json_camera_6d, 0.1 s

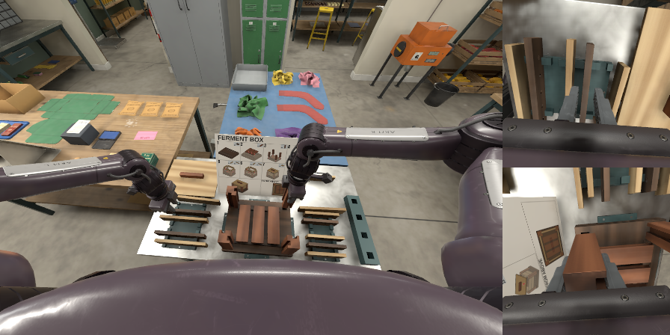R 150 104 646, 0 57 82, -8 82 -57, 40. L -325 160 697, 0 57 82, 7 -82 57, 22. Base. Head 0 55. Camera 764, 0 -57 -82
{"right": {"position": [0.150, 0.104, 0.646], "rotation": [0.997, 0.063, -0.043, -0.076, 0.817, -0.572], "gripper": 0.040}, "left": {"position": [-0.325, 0.160, 0.697], "rotation": [-0.998, -0.053, 0.038, 0.066, -0.820, 0.568], "gripper": 0.022}, "base": [0.000, 0.000, 0.000], "head": [-0.001, 0.961]}

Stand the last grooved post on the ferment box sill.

{"right": {"position": [0.151, 0.110, 0.654], "rotation": [0.997, 0.065, -0.039, -0.076, 0.817, -0.571], "gripper": 0.030}, "left": {"position": [-0.324, 0.160, 0.697], "rotation": [-0.998, -0.054, 0.038, 0.066, -0.820, 0.568], "gripper": 0.022}, "base": [0.000, 0.000, 0.000], "head": [0.001, 0.961]}
